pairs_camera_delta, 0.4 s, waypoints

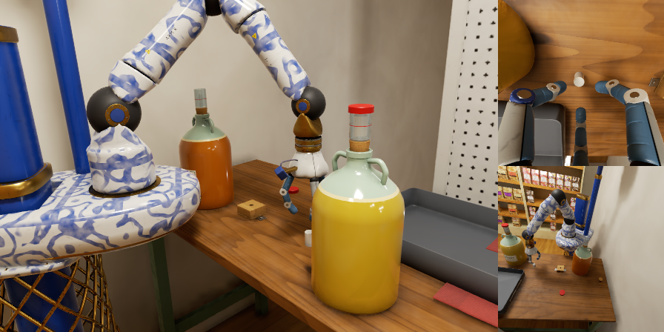R 140 104 877, 4 95 30, -19 -29 94, 50, tips 0 -33 146, 29 17 146, -29 16 147. Base. Camera 1208, -5 -95 -30

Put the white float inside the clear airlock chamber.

position x=+3 y=+6 z=-1 rotation rx=+0.0 ry=+0.2 rz=-0.4 grip=+1 thumb thumb_x=+0 thumb_y=+0 thumb_z=+0 index index_x=+0 index_y=+0 index_z=+0 middle middle_x=+0 middle_y=+0 middle_z=+0 | base forward=+0 left=+0 turn_left=+0.0
